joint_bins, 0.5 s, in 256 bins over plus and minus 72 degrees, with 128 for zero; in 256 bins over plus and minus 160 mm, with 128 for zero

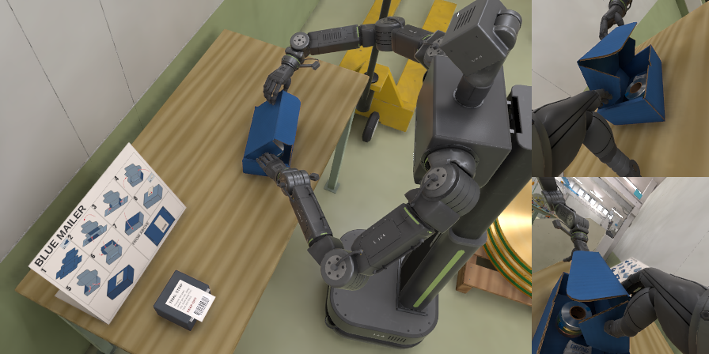R joints 39 56 -51 74 138 -57 -80, 533 -253 162, 8 52 -85, 42 76 50, 47, tips 11 9 104, 17 69 105, 3 67 105, -10 63 102, -23 65 92. L joints 39 32 -68 100 37 -40 13, 487 -3 79, 12 -16 -98, -61 77 -20, 81, tips 13 31 89, 17 -111 90, 3 -110 91, -11 -111 88, -26 -105 70. Torso joints 809. Base. Camera 361 819 1328, 11 -54 -83, -98 -20 1

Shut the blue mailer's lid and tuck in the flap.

126 129 127 129 132 130 120 137 128 124 128 129 129 128 128 128 128 128 128 128 128 127 128 128 128 127 127 128 129 127 255 128 128 128 128 128 128 128 128 128 128 128 128 128 128 128 129 128 128 128
